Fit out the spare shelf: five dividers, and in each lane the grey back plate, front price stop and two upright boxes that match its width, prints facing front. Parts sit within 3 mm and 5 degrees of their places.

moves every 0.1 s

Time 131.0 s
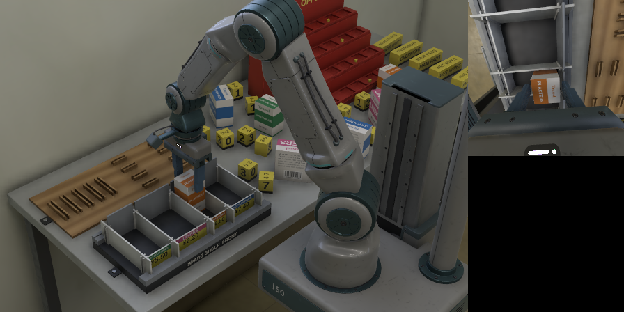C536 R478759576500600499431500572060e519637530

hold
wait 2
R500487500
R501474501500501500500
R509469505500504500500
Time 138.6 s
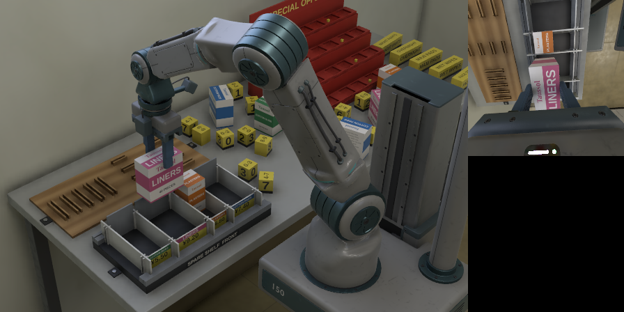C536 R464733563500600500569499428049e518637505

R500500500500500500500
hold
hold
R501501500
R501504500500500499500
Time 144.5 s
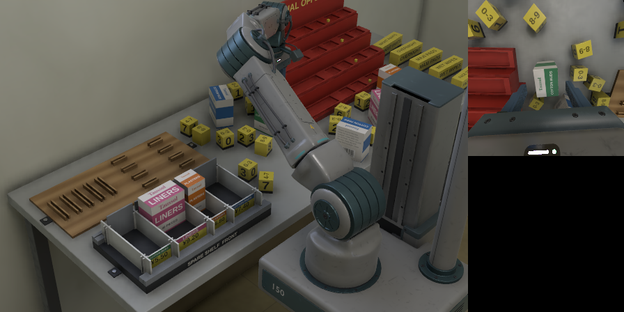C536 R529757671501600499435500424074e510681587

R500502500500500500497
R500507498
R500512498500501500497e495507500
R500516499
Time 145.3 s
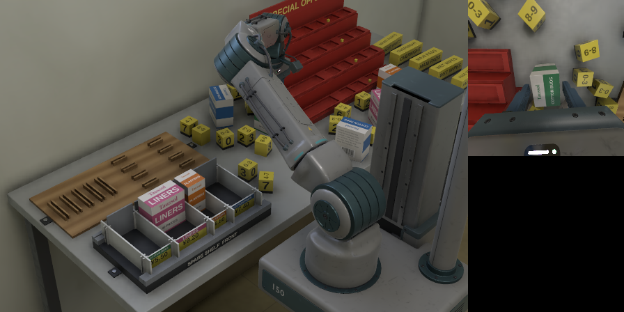C536 R529765670501600499434500425062e508685588

R500501500500500500497
hold
R500499499500500500497
R500499500
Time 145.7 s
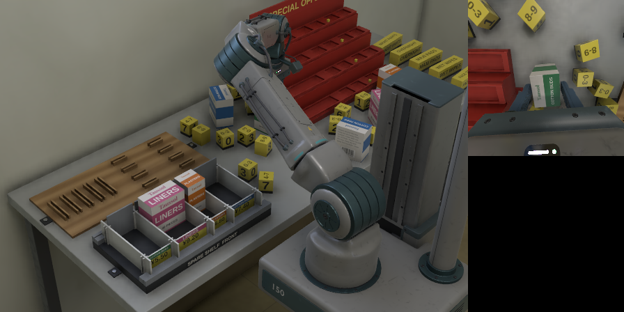C536 R529765670501600499434500424056e508685588

R500500500500500500497
hold
R500500500500500500497
hold
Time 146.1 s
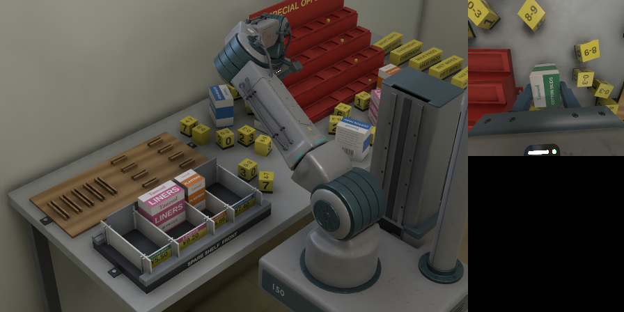C536 R529765670501600499434500424050e508685588

R500499500500500500497
hold
hold
R500500500500500500497
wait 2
R501484499
R500469499
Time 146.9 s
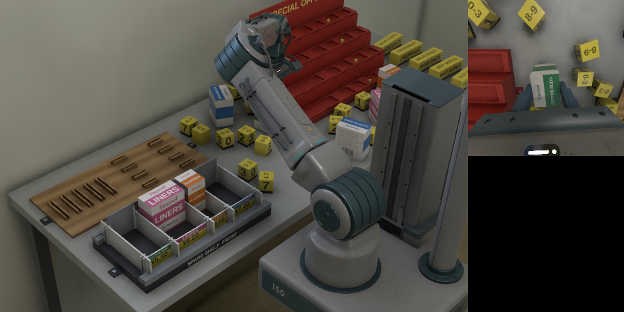C536 R529763670501600499434500425049e509685587

R500459499
R498461497500499500500
R492466487500495500500
R484472475500491500500
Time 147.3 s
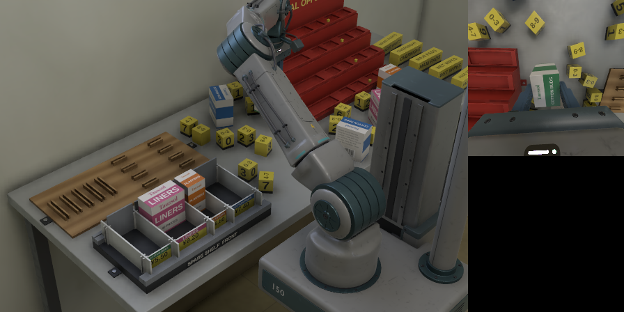C536 R528748668501600499436500423049e510677583

R476477464500488500500
R472481459500486500500e480472458
R470483455500485500500e481473455
R469485453500484500500
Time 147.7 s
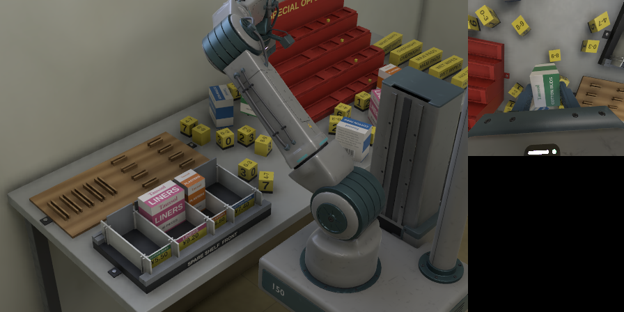C536 R517740653500600500452500412049e502665567

R469487453499484500500
R469488453499484500500
R469489453499484500500
R469489453500484500500
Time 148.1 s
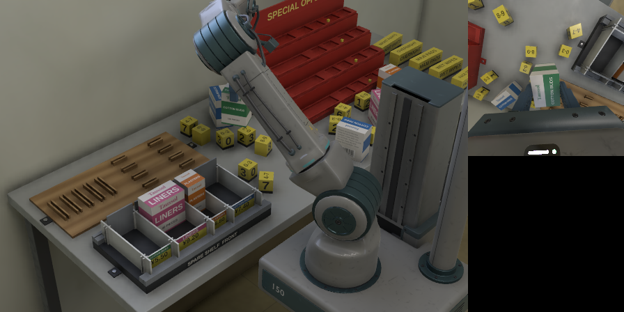C536 R504735633500600500473500404049e500655548

R469490453500484500500
R469491453500483500500
R468492453499483500500
R469492453499484500500e508487461
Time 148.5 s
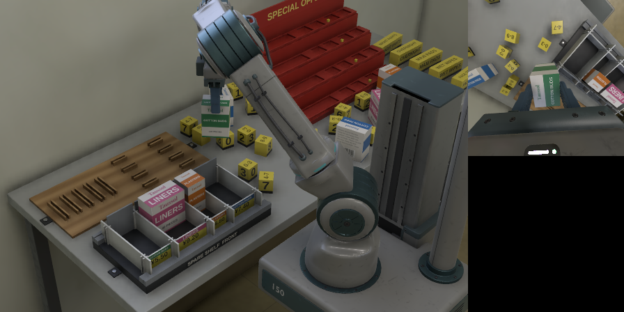C536 R492731614500600500496500400049e503647531

R469493453500484500500e509488463
R468494452500484500500
R468495452500484500500
R468495452499484500500
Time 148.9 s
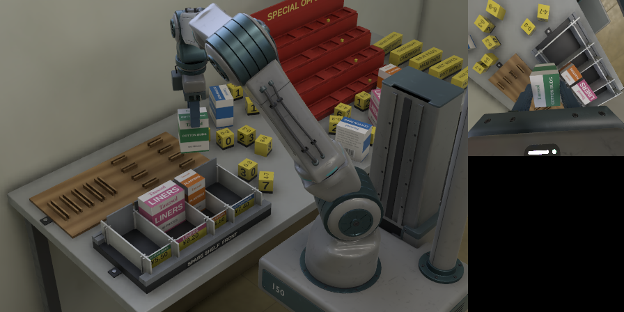C536 R479728595500600500519500402049e507642516

R468496453499483500500
R468496453500483500500
R468498452500483500500
R468499452500484500500
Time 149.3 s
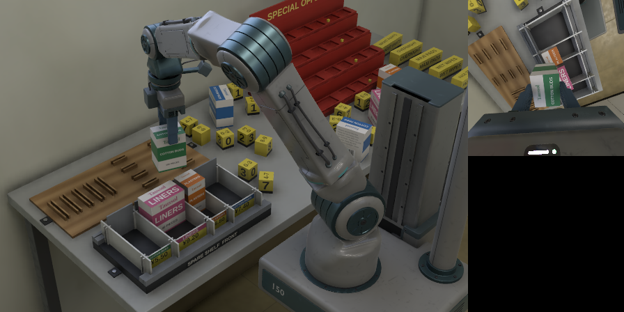C536 R467727576501600500541500409049e513639506

R468500452499484500500
R469502453499484500500
R470505454500484500500
R472509458500485500500
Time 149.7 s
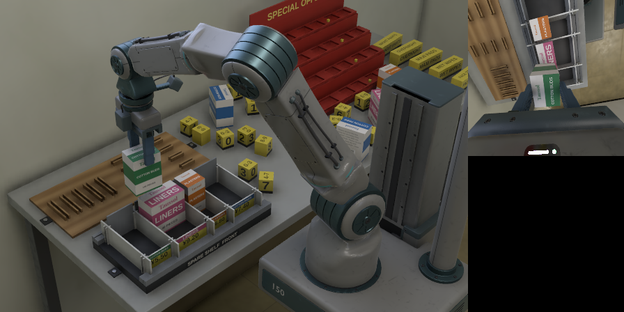C536 R454728557501600500561500421049e514640500

R479513469500489500500
R488516482499494500500
R495511493
R499504498
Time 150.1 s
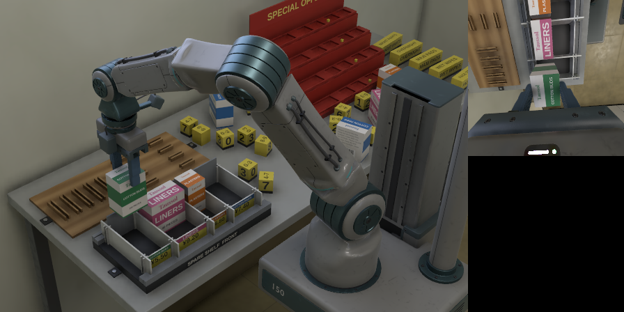C536 R448733548501600500569499427049e511642496

R500500500500500501500
hold
R500500500
hold
R500501500
